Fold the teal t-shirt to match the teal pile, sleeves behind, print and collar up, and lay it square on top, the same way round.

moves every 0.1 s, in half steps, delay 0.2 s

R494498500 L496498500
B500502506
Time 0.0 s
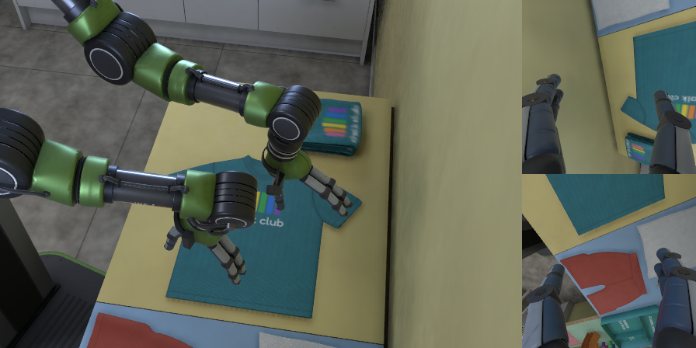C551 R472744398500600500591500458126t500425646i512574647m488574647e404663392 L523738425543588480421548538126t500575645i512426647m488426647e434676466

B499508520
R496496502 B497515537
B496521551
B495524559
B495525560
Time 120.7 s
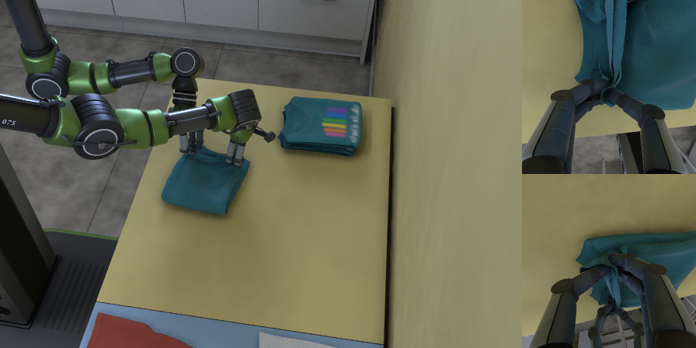C551 R482799507482598492475487404000t500495641i512507644m488507644e414717456 L453799514509599489473492404000t500504642i512491645m488489645e367751532

R496498498
hold
L498498498
R496498494 L498498494 B500502500
R496498490 L496498490 B500504500
R497498486 L497498486 B500506500
R495498482 L495500484 B500507500
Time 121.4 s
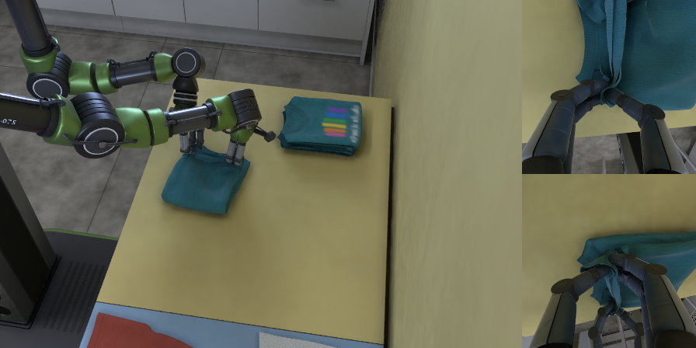C551 R482799508482598492475487404000t500495641i512507644m488507644e415717457 L453799515508599490473492404000t500504642i512491645m488489645e367751532

R495498478 L495498480 B500509500
R493498472 L493498474 B500510500
R493498470 L493498470 B500512500
R491498466 L493500466 B500513500
R491500464 L491500464 B500514500
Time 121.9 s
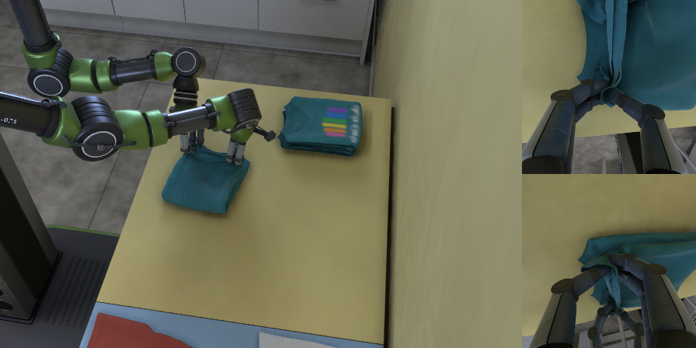C551 R482799508482598492475487404000t500495641i512507644m488507644e413720458 L454799515508599490473492404000t500504642i512491645m488489645e367751536

R491498462 L491498462 B500515500
R492498458 L492498460 B500515500
R492498458 L492498458 B500516500
R492498456 L490500456 B500516500
R492500458 L490500458 B500516500
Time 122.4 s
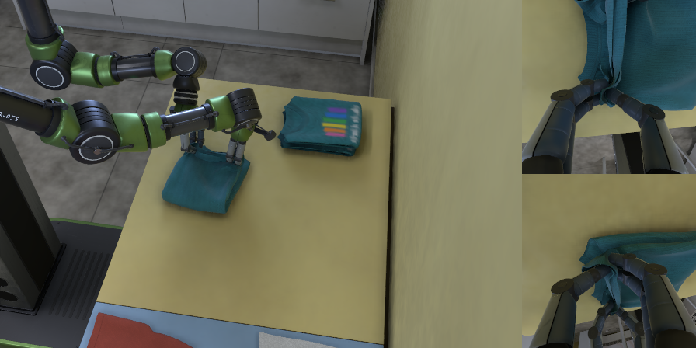C551 R482799508482598492475487404000t500495641i512507644m488507644e410726461 L454799516508599490473492404000t500504642i512491645m488489645e368751544

R492498458 L492500458 B500515500
R490498460 L492498460 B500515500
R492498460 L492498460 B500515500
R491498462 L491498464 B500514500
R493500466 L493498466 B500512500
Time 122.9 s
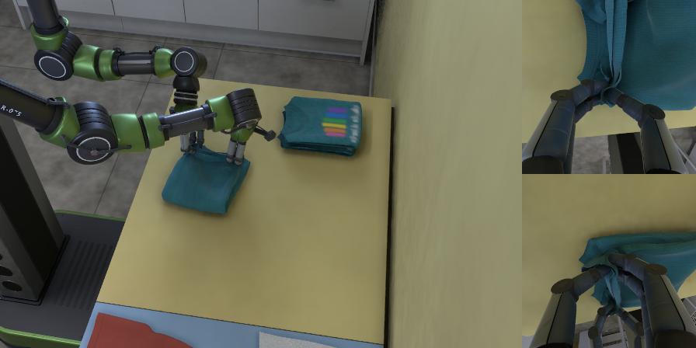C551 R482799508482598492475487404000t500495641i512507644m488507644e407731465 L454799515508599490473492404000t500504642i512491645m488489645e369751554

R493498468 L493498468 B500511500
R493500472 L493498472 B500509500
R493498476 L493498476 B500508500
R495498480 L495500480 B500506500
R497498484 L497500486 B500505500
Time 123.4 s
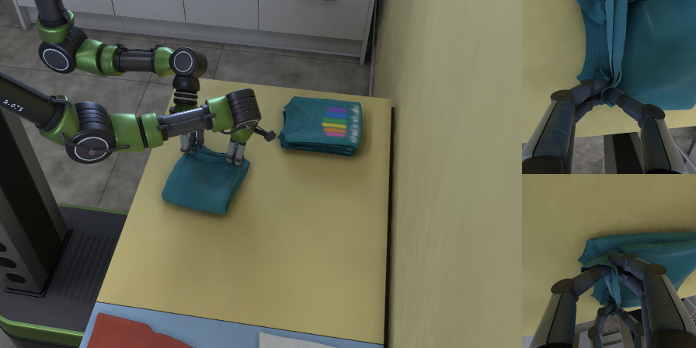C551 R482799508482598492475487404000t500495641i512507644m488507644e406733467 L454799515508599490473492404000t500504642i512491645m488489645e370751559

L496500490
hold
hold
L498498498
hold
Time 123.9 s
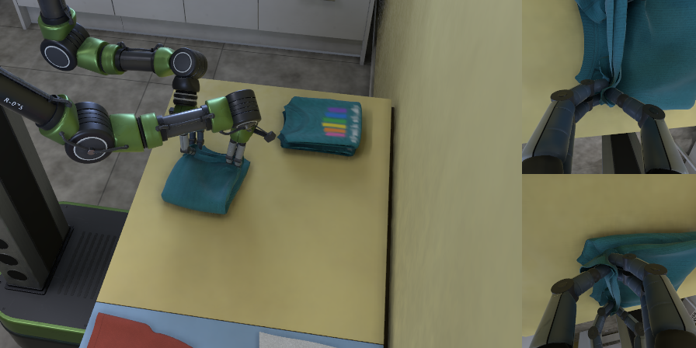C551 R482799507482598492475487404000t500495641i512507644m488507644e406734468 L453799514508599489473492404000t500504642i512491645m488489645e371751561

hold
hold
R502498500 L502500502
R506498500 L504500502
R508500502 L506500504
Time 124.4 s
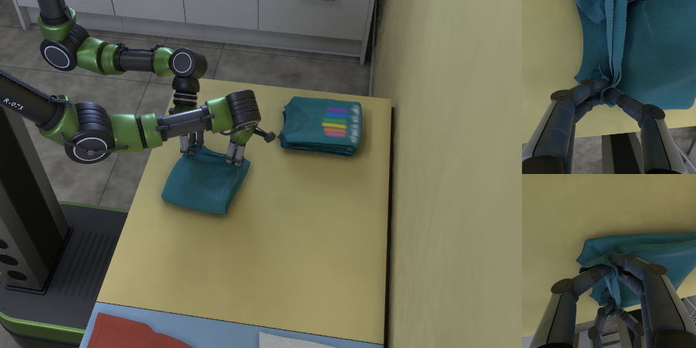C551 R482799507482598492475487404000t500495641i512507644m488507644e406734468 L453799514508599489473492404000t500504642i512491645m488489645e371751561

R508500502 L508500504
R506498502
hold
R500498500
hold
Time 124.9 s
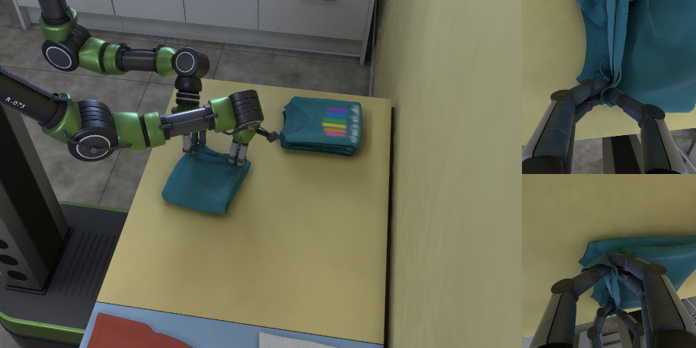C551 R484799508482598492475487404000t500495641i512507644m488507644e408733469 L455799515508599489473492404000t500504642i512491645m488489645e372751561

hold
R500498502 L500498504t500509503i500493502m500495502
R502496504t500506497i500495498m500494497 L500498506500500502500t500527504i500482501m500484501
R504496506498500502500t500489503i500509502m500509501 L502498510500502504500t500534503i500475501m500478501
R504498506t500477505i500520503m500520503 L502498510t500522501i500483500m500484500
R504498508t500475504i500521502m500521502 L502498512t500505500i500494500m500495500
R504498508t500484502i500514501 L500498512498502504500t500498500i500501500m500502500
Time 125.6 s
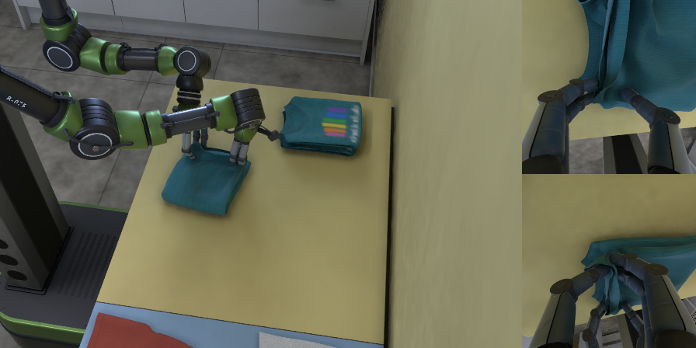C551 R485799508481598491475487404003t500490642i512511645m488511645e408732469 L455799516507599489472492404042t500531646i512473646m488473647e372751561

R502498506500502502500m500506500 L500498510t500489498i500509499m500509499
R502500506t500499500 L500498510t500481495i500515497m500515497
R504498506 L500498512500500504500t500497500i500502500m500502500
R504498508498500502500 L500500512t500506502i500495501m500494501
R504498508 L500500512500502504500i500492502
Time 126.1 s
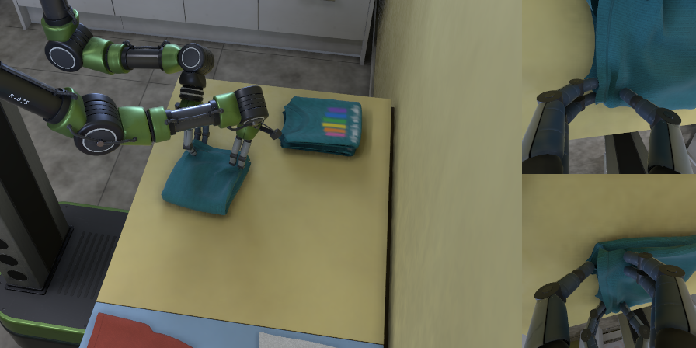C551 R485799510480598491474486404041t500470645i512529646m488528646e411730471 L456799519505599488471490405024t500521643i512479645m488480645e374751561

R504500508 L500500510
R504500506 L500498510500502504500
R504498506500500502500 L500500510
R502498504
hold
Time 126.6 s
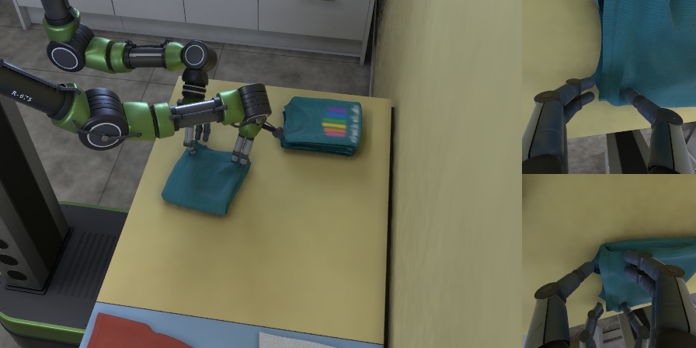C551 R487799512479597490474484405041t500470645i512529646m488528646e414727472 L456799521502599488471489405040t500530646i512472647m488472647e375751560

hold
L498498500
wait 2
R496502498 L498502500
R496506498 L498506500
R496510498 L496510502
R498512500498502498500 L496512502
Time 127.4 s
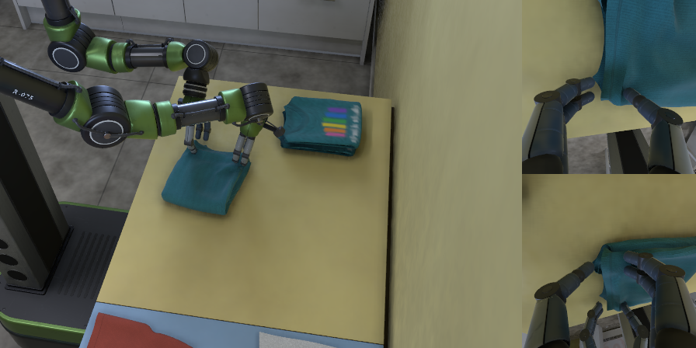C551 R487800512478597490474484405041t500470645i512529646m488528646e414727473 L456800522501599488471489405041t500530646i512472647m488472647e375751560

R498510500 L496512502
R498510500 L498512500
R496510498 L498512500
R496510498 L498512500
hold
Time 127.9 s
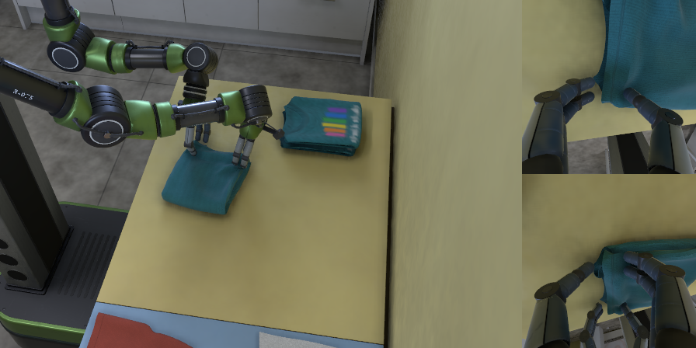C551 R487802512479597489474484405041t500470645i512529646m488528646e414726473 L456802522501599488471489405041t500530646i512472647m488472647e375751560

R498504500
hold
Ri500499500
L498500500
L498500500500500500500t500499500
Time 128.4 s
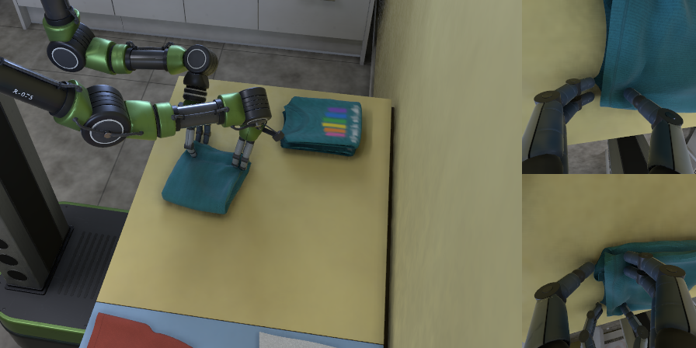C551 R487804512479597489474484405040t500471645i512529646m488528646e415726473 L456804523501599488471489405041t500530646i512472647m488472647e375751560

Rt500499501
R496502498
R496504498i500499501 L498502498
R496506498 L498504498
R496508498
Ri500499500 L498504500
R496508496t500498500
hold
Rt500497501i500499499
Rt500497501 L498506498
R496508496
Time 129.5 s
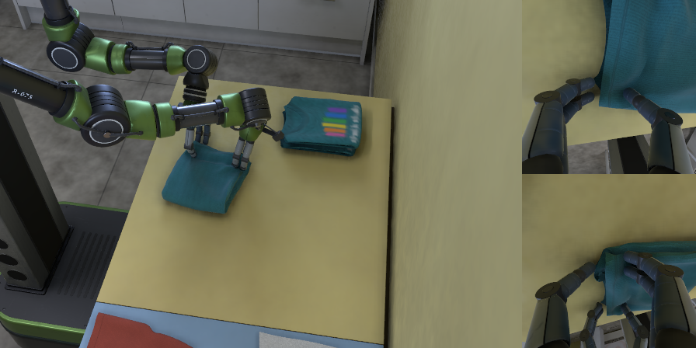C551 R487804512479597490474484405040t500471645i512528646m488528646e415726473 L455804522501599488471489405040t500529645i512472647m488472646e375751560

Rt500497501
Ri500499500 Lt500501500m500499501
Rt500496501 L498504500
hold
hold
Rt500496502 Li500505500m500510501
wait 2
Rt500495501
Lm500503500
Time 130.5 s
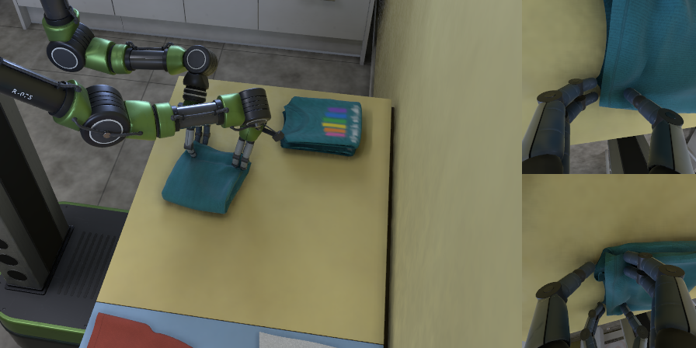C551 R487803512479597490474485405040t500471646i512528646m488528646e415726473 L455804523501599488471489405035t500530645i512476647m488479647e375751560

Lm500504500
Lm500505500
Rt500495501 Lm500506500
Lm500505500
hold
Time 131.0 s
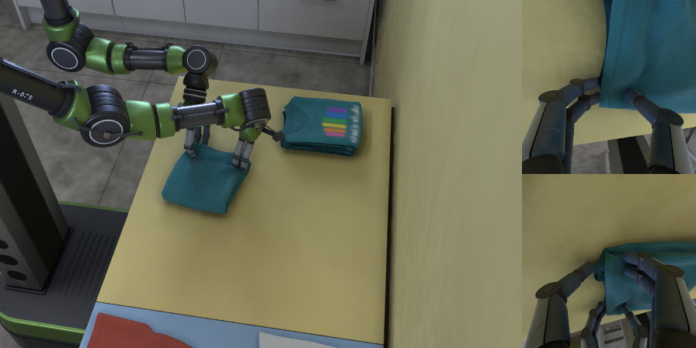C551 R487803512479597490474485405040t500471646i512528646m488528646e415726473 L455804522501599488471488405032t500530645i512477647m488485647e375751560

hold
R496510498t500509500
Rt500515499
hold
R494508496t500510499
Rt500506500
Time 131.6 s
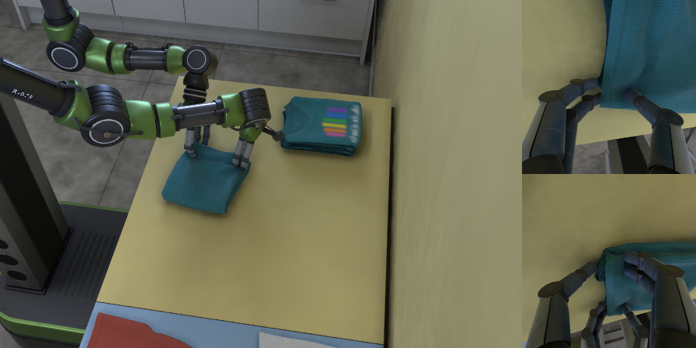C551 R487804513479597490474485405034t500477645i512528646m488529646e415726473 L455804523501599487471488405030t500530645i512477647m488489647e375751560

hold
hold
hold
hold
L498504498500500500500
R496506498500500500500
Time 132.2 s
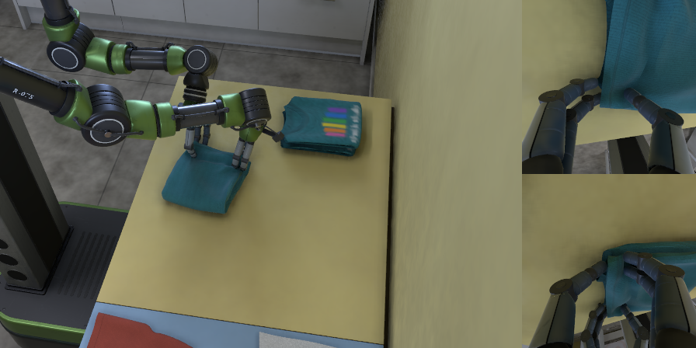C551 R487804512479597489474483405022t500489645i512528646m488528646e415726473 L455804523501599487471488405030t500530645i512477647m488489647e375751560

R496508498498500500500 L498506500498500500500
R496508498498500502500 L498506500498500500500i500501500
R496508498496500502500 L498506500496500502500
hold
R494510496 L498508498
R494508496 L498506498
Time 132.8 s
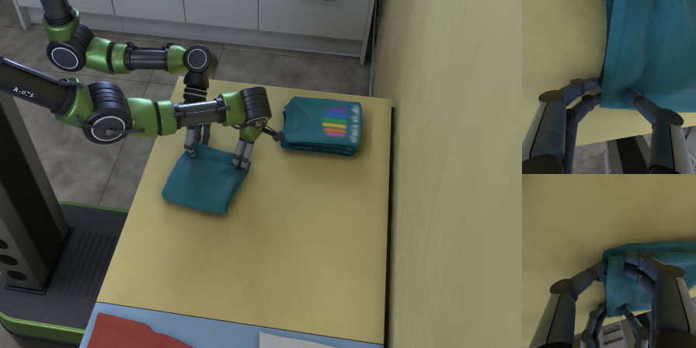C551 R487804512478597487474481405022t500489644i512528646m488528646e416725474 L456804523501599485471486405029t500530645i512477646m488489647e375751560

Li500500501
hold
hold
R494510496
L498504498i500499500
Li500498501
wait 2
Rt500502501i500496500m500495500 Lt500495500i500505500m500506499
R494508496
Rt500502501 Lm500506500
R494506496t500503501i500496500m500495500 L498504498t500495500i500505500m500505500
Rt500504500i500496500m500495500 L498504500500500500500t500501500m500505500
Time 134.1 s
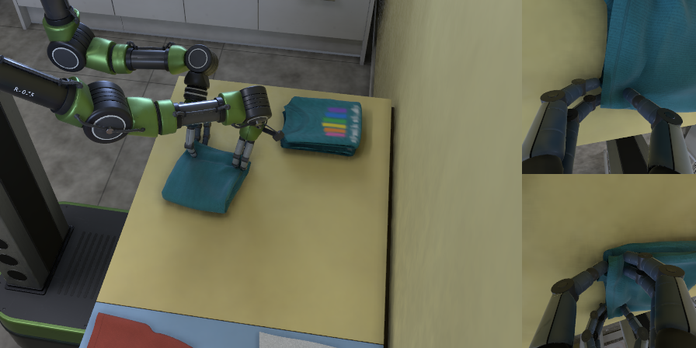C551 R487804513478597487474481405019t500491645i512528646m488527647e416725474 L456804523500599485471485405024t500528645i512480646m488493646e375751560

R496508496t500504500i500500501m500495500 Li500505500m500505500
Rt500505500i500501500m500495500 L498506500i500505500
Rm500494500 Li500505500
Rt500504500m500494499 L498504498i500505500
R494508496500500500500m500493499 Li500505500m500501499
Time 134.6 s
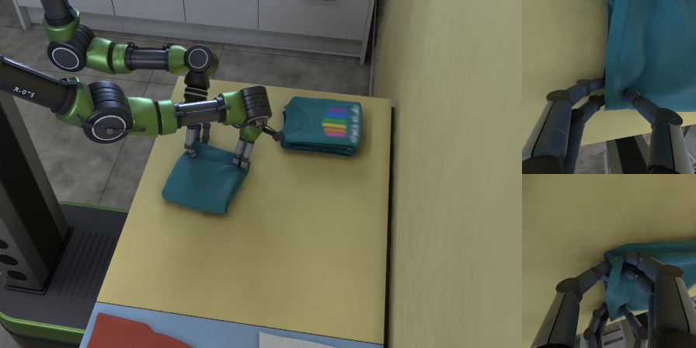C551 R487804512478597486474481405013t500495645i512528647m488523647e416725474 L456804523500599484471485406020t500529645i512485647m488498647e375751560

Rm500493499 Li500506500
Ri500501500 Li500506499
Rt500505498i500498500m500495499 Li500506499
Rt500514492i500489498m500488495 Li500506499
Rt500522486i500482496m500480492 Li500505500
